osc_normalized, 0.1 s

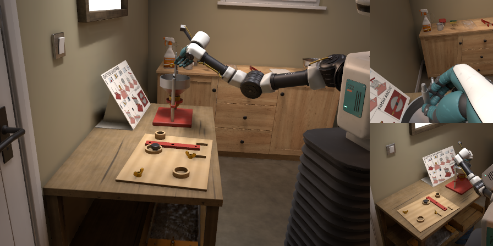R 523 -760 313, 58 -39 -71, -50 -86 7, 5, tips 16 37 124, 20 58 126, 4 55 125, -13 51 122, -27 53 109. Base. Camera 838 821 595, -21 -91 -36, -98 21 5

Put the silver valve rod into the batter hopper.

[-0.002, -0.001, -0.015, 0.000, 0.000, 0.000, 1.00, 0.000, 0.000, 0.000, 0.000, 0.000, 0.000, 0.000, 0.000, 0.000, 0.000, 0.000, 0.000, 0.000, 0.000, 0.000, 0.000, 0.000, 0.000]
